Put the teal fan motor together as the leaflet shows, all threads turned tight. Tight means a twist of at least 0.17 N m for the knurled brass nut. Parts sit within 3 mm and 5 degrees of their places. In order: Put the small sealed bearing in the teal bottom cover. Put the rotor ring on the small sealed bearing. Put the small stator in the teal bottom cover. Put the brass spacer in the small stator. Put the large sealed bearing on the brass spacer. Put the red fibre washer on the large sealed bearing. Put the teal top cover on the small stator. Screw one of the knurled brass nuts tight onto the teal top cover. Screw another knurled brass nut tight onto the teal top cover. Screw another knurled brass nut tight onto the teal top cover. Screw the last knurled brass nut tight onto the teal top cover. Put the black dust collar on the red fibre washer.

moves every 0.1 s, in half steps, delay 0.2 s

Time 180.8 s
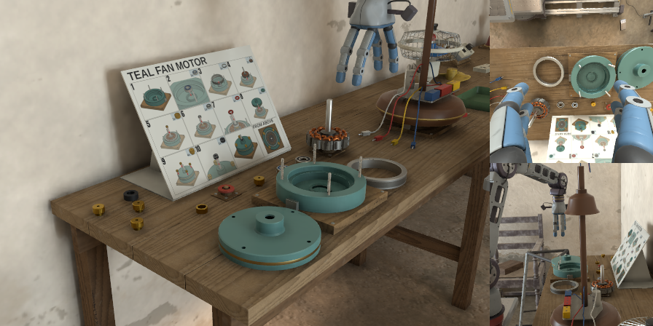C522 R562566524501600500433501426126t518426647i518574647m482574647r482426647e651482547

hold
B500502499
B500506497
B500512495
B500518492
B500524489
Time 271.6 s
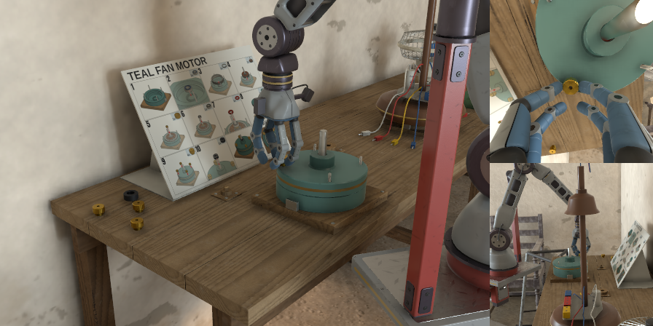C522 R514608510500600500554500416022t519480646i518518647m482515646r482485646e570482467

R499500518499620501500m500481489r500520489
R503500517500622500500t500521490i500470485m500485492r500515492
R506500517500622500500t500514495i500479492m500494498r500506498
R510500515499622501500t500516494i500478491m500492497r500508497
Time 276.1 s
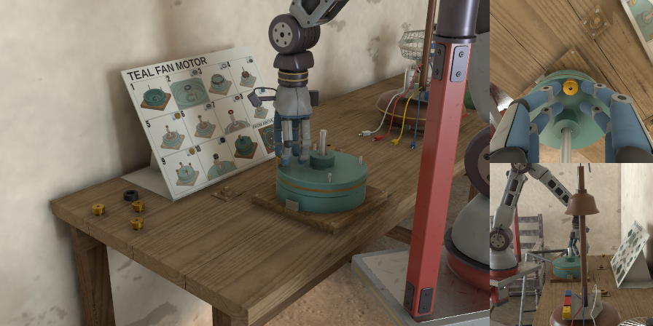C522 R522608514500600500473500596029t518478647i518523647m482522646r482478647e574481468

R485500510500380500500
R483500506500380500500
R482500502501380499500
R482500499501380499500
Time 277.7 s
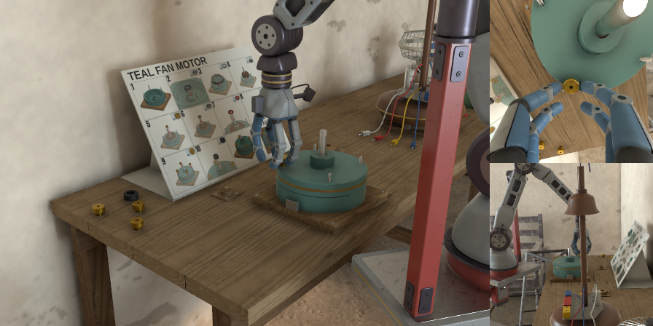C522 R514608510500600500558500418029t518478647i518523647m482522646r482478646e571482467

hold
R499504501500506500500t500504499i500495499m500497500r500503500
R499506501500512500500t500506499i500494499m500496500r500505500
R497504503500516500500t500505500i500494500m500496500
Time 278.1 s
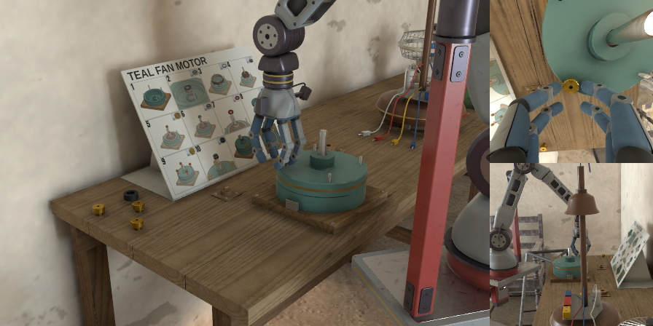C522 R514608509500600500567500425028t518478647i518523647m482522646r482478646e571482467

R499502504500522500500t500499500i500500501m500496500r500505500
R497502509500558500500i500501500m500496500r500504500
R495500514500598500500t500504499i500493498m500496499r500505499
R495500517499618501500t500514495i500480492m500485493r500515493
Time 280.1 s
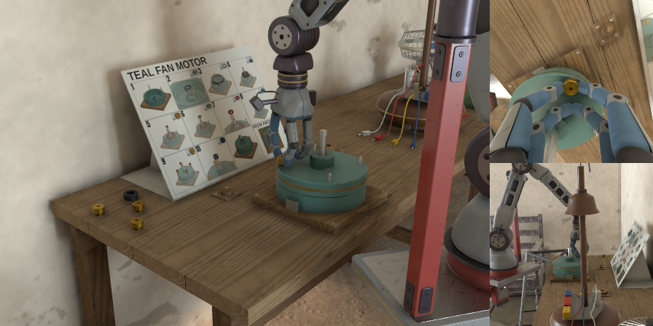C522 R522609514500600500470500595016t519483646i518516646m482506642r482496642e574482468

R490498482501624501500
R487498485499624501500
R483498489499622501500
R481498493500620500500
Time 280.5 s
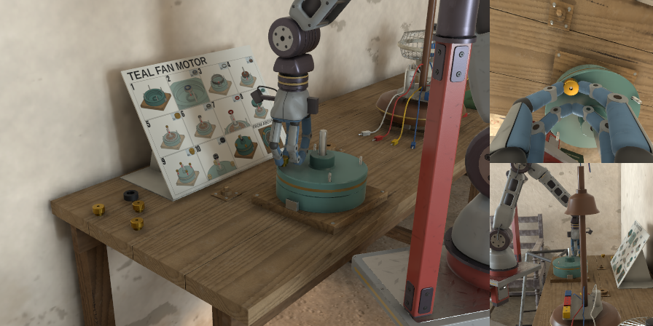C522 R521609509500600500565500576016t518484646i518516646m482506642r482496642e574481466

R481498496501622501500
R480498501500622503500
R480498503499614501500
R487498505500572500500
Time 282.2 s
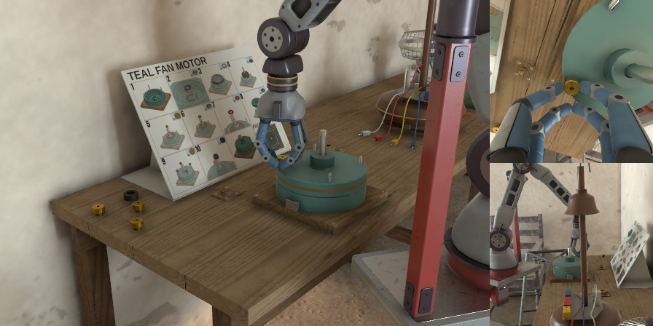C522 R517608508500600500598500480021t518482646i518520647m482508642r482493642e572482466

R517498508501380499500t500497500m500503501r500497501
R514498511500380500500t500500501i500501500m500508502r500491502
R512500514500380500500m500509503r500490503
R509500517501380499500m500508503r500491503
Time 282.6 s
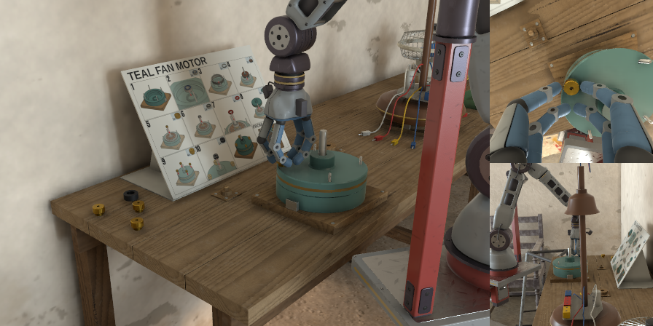C522 R520608509500600500581500559028t518478645i518522646m482511643r482491643e574481465

R505500518501380499500m500506502r500494502
R499500518500380500500
R496500519500380500500r500498501
R493500516501380499500
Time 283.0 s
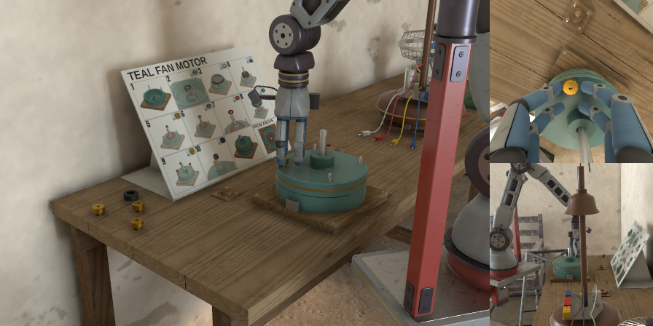C522 R522608512500600500506500600027t518478646i518522646m482520646r482481646e575481467

R489500514501380499500
R485500510500380500500
R483500509500380500500
R482502505501380499500
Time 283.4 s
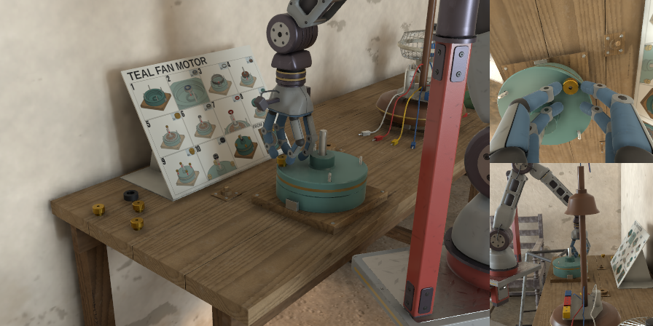C522 R520608516500600500420500560028t518478646i518522646m482521646r482478647e573482469

R482500502501380499500
R481500496500380500500
R483500492500380500500
R486500489501380499500
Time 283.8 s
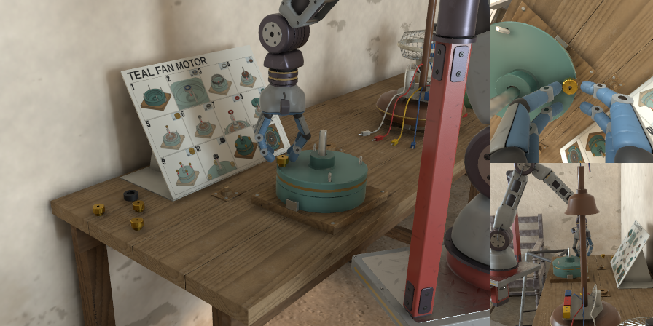C522 R517608517500600500401500488028t518478646i518522646m482521646r482478647e571483470

R488500486501380499500
R491500483500380500500
R494500483500380500500
R498500482500380500500
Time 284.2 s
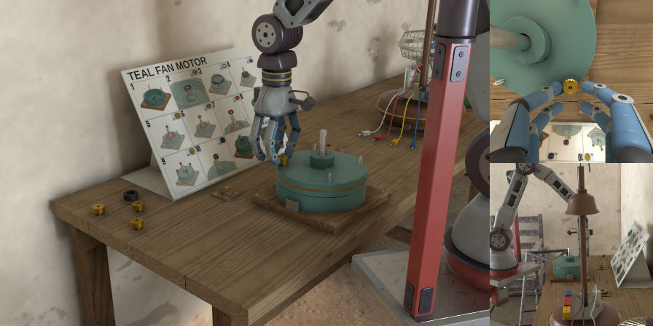C522 R514608514500600500456500410028t518478646i518522646m482521646r482478647e569483469

R504500481500380500500
R508500483500382500500
R507500487501408499500
R503500494501452499500
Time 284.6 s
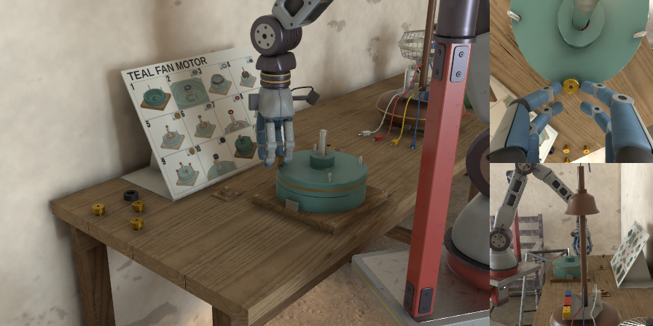C522 R514608510500600500541500409028t518478646i518522646m482521646r482478647e570483467

R501500499500486500500
hold
hold
R499502501500508500500t500503500i500497500m500498500r500504500
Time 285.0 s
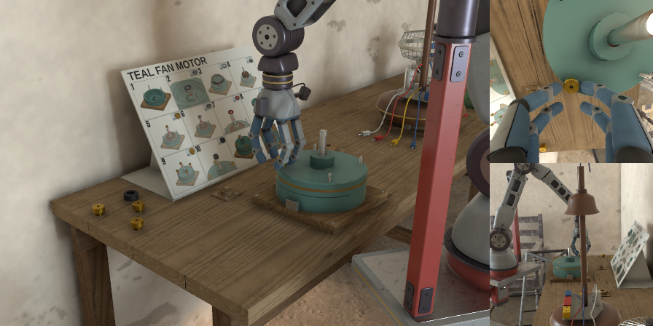C522 R514608509500600500567500426028t518478646i518522646m482521646r482478647e571482467

R499506501500514500500t500505500i500496500m500496500r500505500
R499506501500514500500i500496500r500505499
R499502504500522500500t501500500i500496500m500496501r500505500
R495500509500558500500t500499500i500501500m500496501
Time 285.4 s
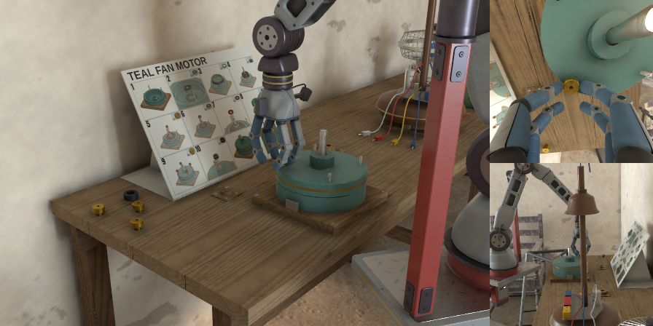C522 R514608509500600500563500422022t518481647i518520646m482519646r482482647e570483467

R495500514499598501500t500502500i500499500m500499500r500501500
R496500519499618501500t500511496i500487495m500489495r500511495
R499500518500622500500t500519492i500474489m500477488r500523488
R503500517500622500500t500524489i500467483m500472484r500528484
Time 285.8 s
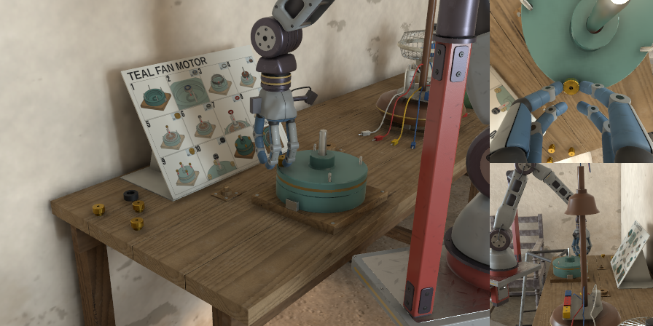C522 R513609511500600500527500404022t519481647i518520647m482516647r482485647e569483468

R508498515500622500500i500469484m500480489r500520489
R510498515499622501500
R513500512499622501500
R514498508500622500500i500469484
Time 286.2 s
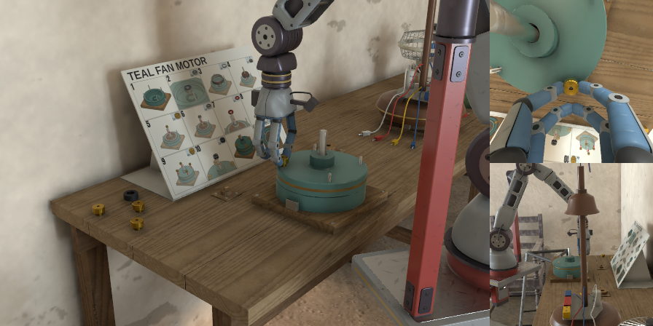C522 R514609515500600500434500425017t518483646i518517646m482506642r482496642e569484470

R516498504500622500500
R517498500500622500500
R517498497499622501500
R515498492500622503500
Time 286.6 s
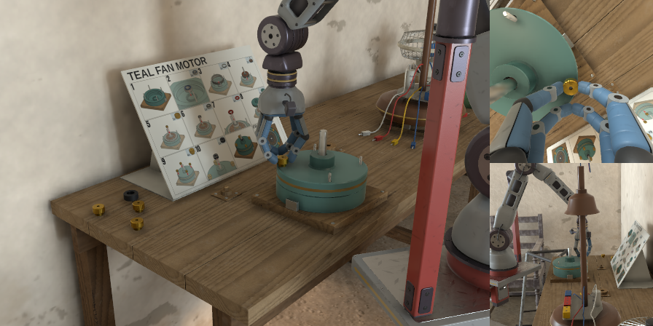C522 R518609517500600500400500493017t518483646i518516646m482506642r482496642e571483471

R514498488501622501500
R511498486500622500500
R507498484499622501500
R502498483499622501500
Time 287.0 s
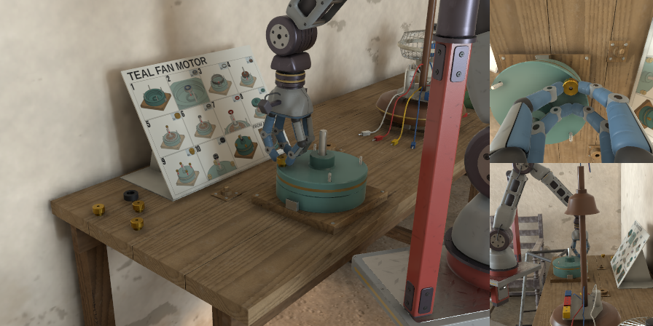C522 R521609516500600500432500573017t518483646i518516646m482506642r482496642e573482469

R498498482500622503500
R494498483501622501500
R491498483500622500500
R487498485499622501500
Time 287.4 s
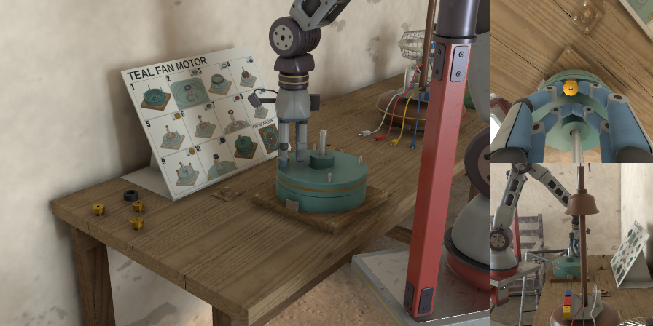C522 R522609512500600500514500599017t518483646i518516646m482506642r482496642e574481467

R483498489500622503500
R480498492501622501500
R480498495500622500500
R480498501500622500500
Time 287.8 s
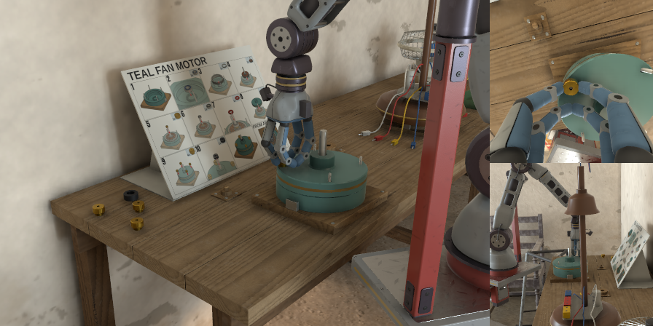C522 R520609508500600500586500551017t518483646i518517646m482506642r482496642e574481466

R482498505500614500500
R489498503500572500500
R496498502501528501500
Ri500470485m500482490r500518490
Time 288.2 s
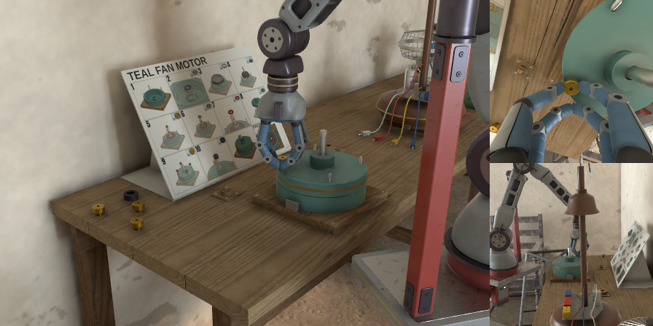C522 R516609508501600500595499467017t518484646i518517646m482506642r482496642e571482466

hold
hold
hold
hold
hold
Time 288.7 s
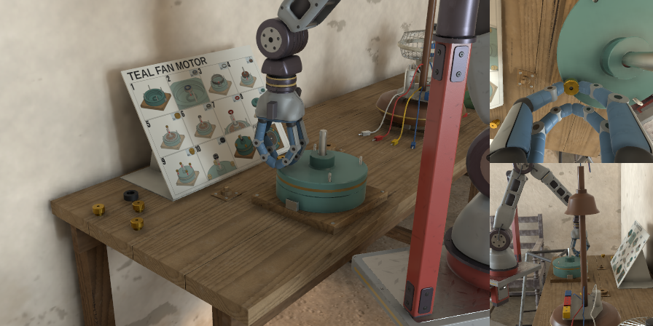C522 R516609508500600500590500456017t518484646i518517646m482506642r482496642e571482466

R499496501
hold
R500498500500500500500t500521490i499470485m500482491r500517490
hold
R500498500500496500500t500511496i500484494m500491496r500509496
R500498500500488500500t500501500i500500501m500500499r500501500
R503498500500480500500t500499500i500501500m500500499r500499500
R504498498500470500500m500500499
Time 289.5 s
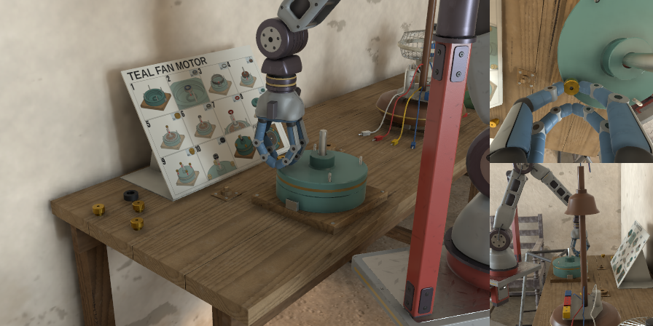C522 R516609508500600500591500458018t518484646i518518647m482506643r482495642e571482466

R508498497500448500500t500499500i500500499m500500499
R513498498501414499500m500501500r500499500
R518498501501390499500t500496499i500503499m500504500r500495500
R519496504500382500500t500495499i500504499m500509502r500489502
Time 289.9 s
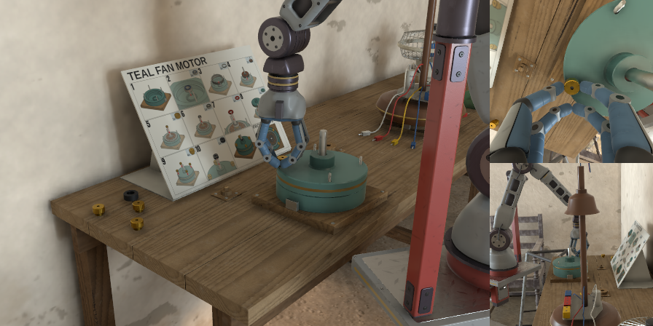C522 R517608508500600500599500488022t518482647i518520647m482508642r482494642e572482466

R517496508500380500500t500496500i500503500m500510503r500488503
R513500512501380499500t500499500i500500501m500509503r500490503
R512500514501380499500m500506502r500494502
R508500515500380500500t500501500i500498500r500496501
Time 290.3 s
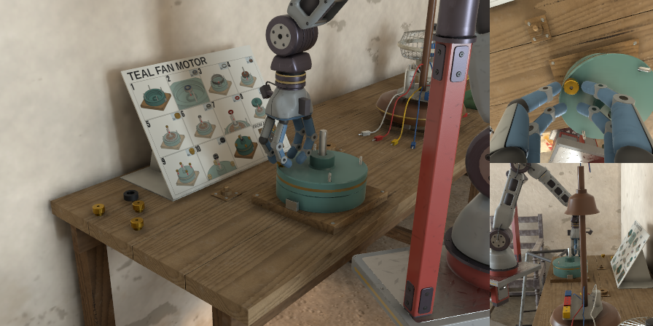C522 R521608510500600500566500575030t518477646i518524647m482518645r482482645e575481466

R505500518500380500500m500502501r500498501
R501500520501380499500
R496500519501380499500
R492500517500380500500
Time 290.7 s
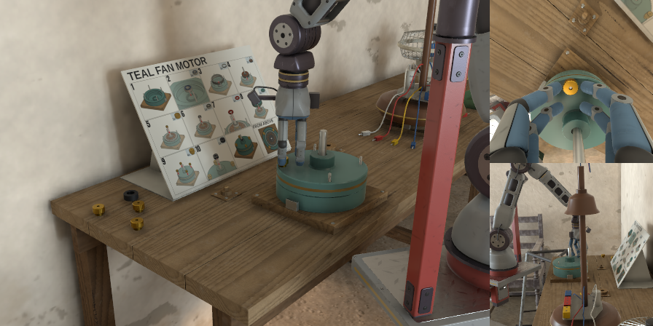C522 R522608513500600500495500600028t518478646i518522647m482521646r482479646e575481467

R489502514500380500500
R486500512501380499500
R483500509501380499500
R482500505500380500500
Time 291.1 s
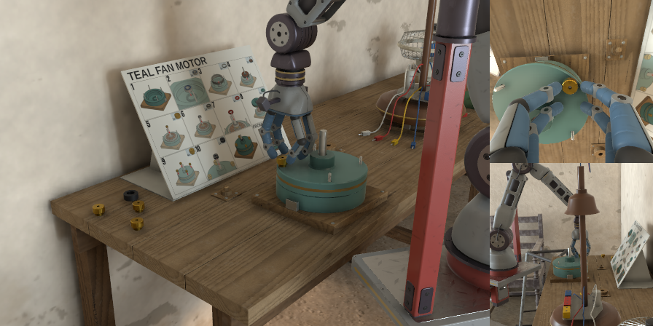C522 R520608516500600500420500560027t518478646i518522647m482522646r482478647e573482469

R480500501500380500500
R481500496501380499500
R483500492501380499500
R486500489500380500500
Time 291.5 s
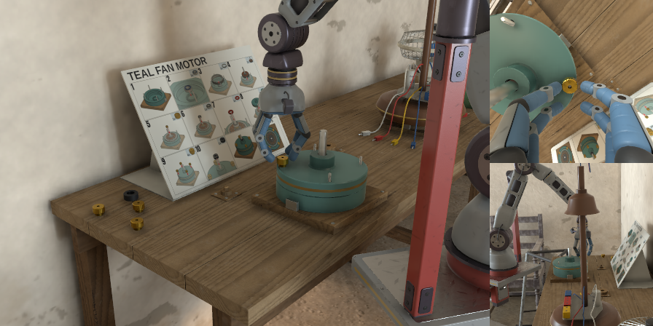C522 R516608517500600500406500466027t518478646i518522647m482522646r482478647e570483470

R488500486500380500500
R491500483500380500500
R495500482501380499500
R498500482501380499500
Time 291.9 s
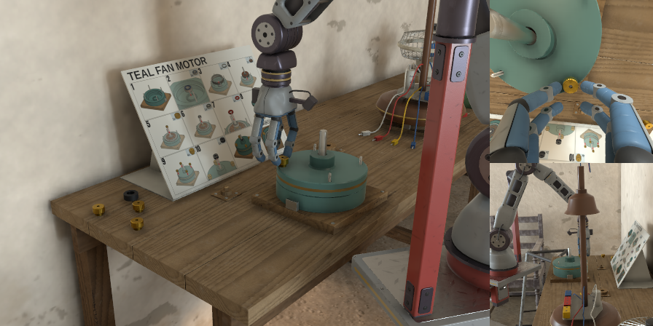C522 R514608514500600500456500410027t518478646i518522647m482522646r482478647e569484470

R502500483500380500500
R507500484500382500500
R507500487500408500500
R504500493500452500500
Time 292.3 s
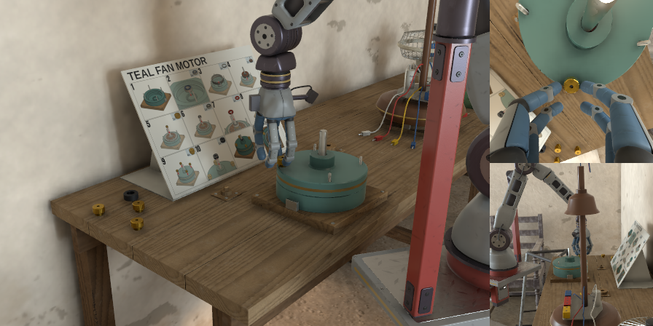C522 R514608511500600500541500409027t518478646i518522647m482522646r482478647e570483468

hold
hold
hold
hold
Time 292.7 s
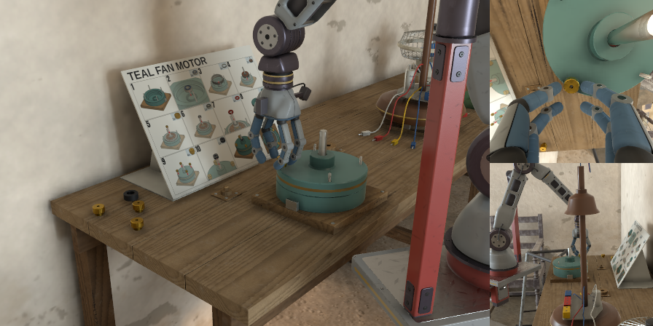C522 R514608509500600500567500426027t518478646i518522647m482522646r482478647e571482467

hold
hold
R500502500
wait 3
R499502501500506500500t500503500i500496500m500497500r500504500
R499504501500512500500t500506500i500493500m500494500r500507500
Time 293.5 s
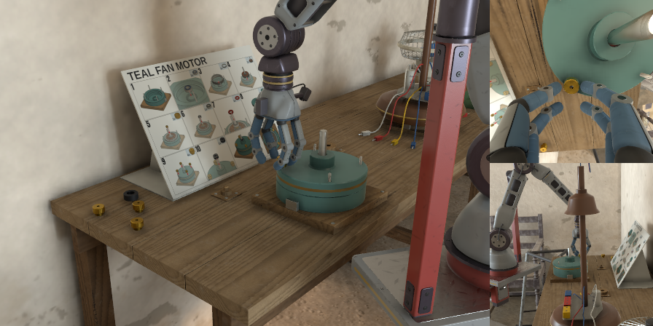C522 R514608509500600500567500426027t518478646i518522647m482522646r482478647e571482467

R499504501500514500500t500509500i500490500m500491500r500510500
R497502503500522500500t500504500i500500499m500495500r500505500
R496502507500556500500t500499500i500501499m500495500r500505500
R495502514500594500500t500502499i500495498m500499499r500502499
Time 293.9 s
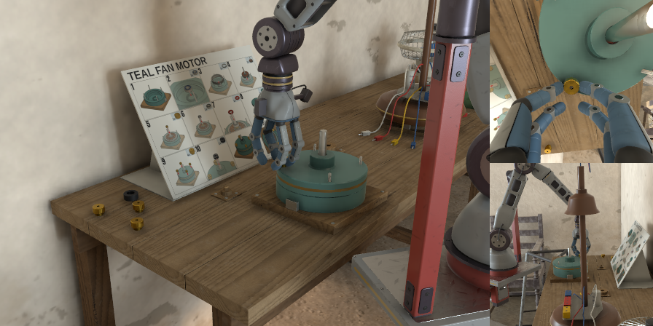C522 R514608510500600500562500421020t518482647i518519647m482517646r482484647e570483467

R495500517499612501500t500515494i500477491m500483492r500518491
R499500518499616501500t500527487i500462480m500468481r500533480
R503500517500616500500t500534480i500453469m500462473r500538472
R506500517500616500500i500455470m500466476r500533475
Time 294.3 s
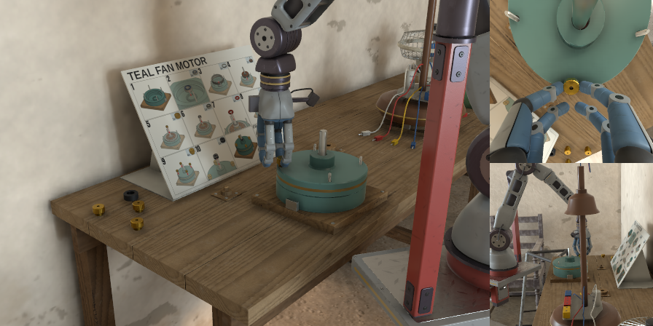C522 R513609512500600500498500400018t518483647i518517646m482507643r482495643e569484469

R510498515500618500500
R513498512500618500500r500532476
R514498508499616501500
R516498504499616501500
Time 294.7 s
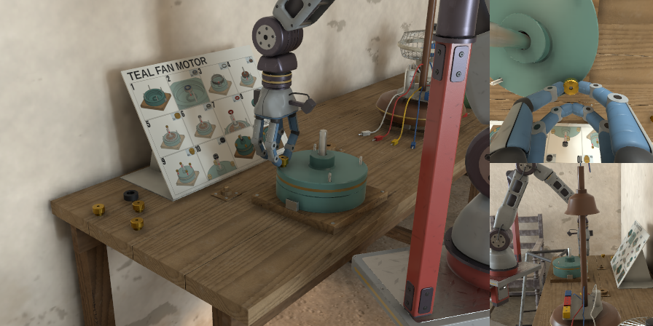C522 R515609516500600500430500428016t518484646i518516646m482506642r482496642e569484470

R516498501500618500500
R516498498500618500500
R514498494499616501500
R512498490499616501500
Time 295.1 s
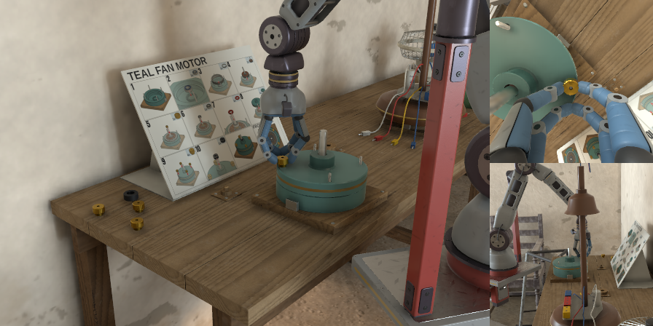C522 R518609517500600500400500505016t518484646i518516646m482506642r482496642e571483471

R511498488500618500500
R508498486501618501500
R504498484501618501500
R500498483500616503500
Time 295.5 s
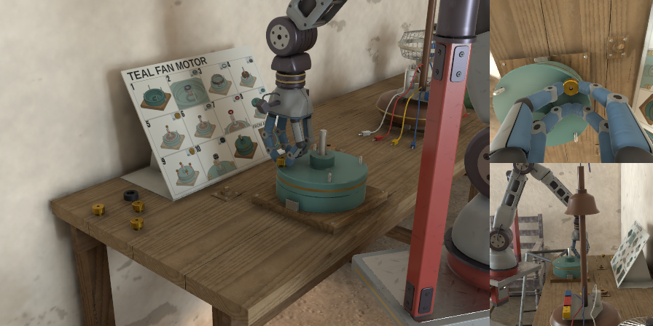C522 R522609515501600500438501579016t518484646i518516646m482506642r482496642e573482469

R497498483499616501500
R492498485499614501500
R491498486500596500500
R491498492501574501500
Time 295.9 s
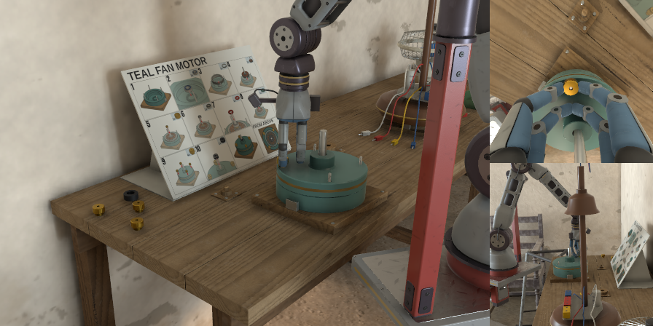C522 R522609511500600500528500596016t517484646i518516646m482506642r482496642e574481467

R494498495501550501500
R500500500500496500500
hold
hold
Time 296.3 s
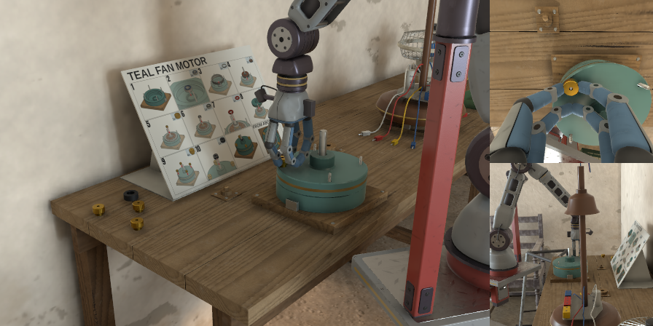C522 R521609509500600500567500574016t516484646i518517646m482506642r482496642e574481466

R500500500500500500500i499455470
Rt502533481i499455470
Rt501528485i499460476m500471481r500529480
R499498501t500513495i499481493m500487493r500513493
Rt499500500i500499500m500499500r500501500
Rt500499500i500501500m500501500r500499500
R500498500
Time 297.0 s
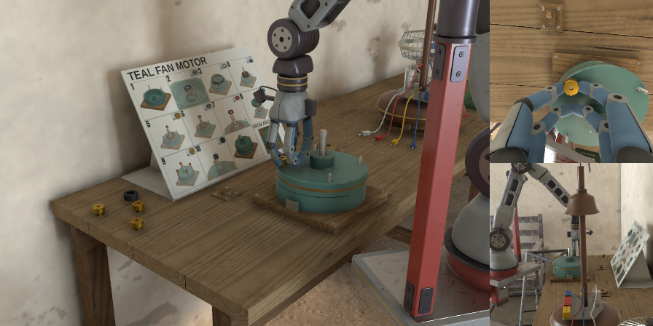C522 R522609510501600500559500580017t517484646i518517646m482506643r482496643e574481466

R500486500t500500499i500500499m500500499r500500499
R499472499t500499499i500501499m500501499r500499499
R486460495500492500500t500495500i500505500m500507501r500492501
R467456491501478501500t501493500i500507500m500513502r500485502
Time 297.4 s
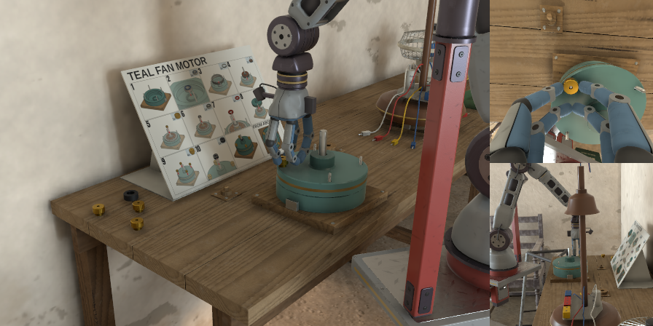C522 R522606510501600500560500580021t517481646i518519646m482508643r482494643e576480465

R436470483500456500500t501495500i500505500m500513503r500485503
R406490477500434500500t501498500m500510502r500489502
R389510472500416500500
R387520471500404500500m500503501r500497501
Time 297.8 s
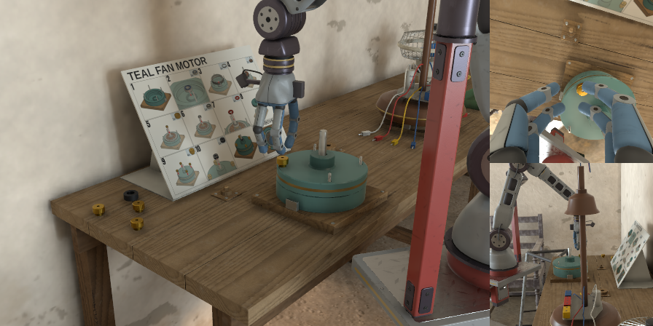C522 R512600507500600500540500592033t518475646i518525646m482520645r482480645e575480463

R392528472500400500500m500502501r500498501
R399530473500400500500
R400530475499400501500
R400532475499398501500
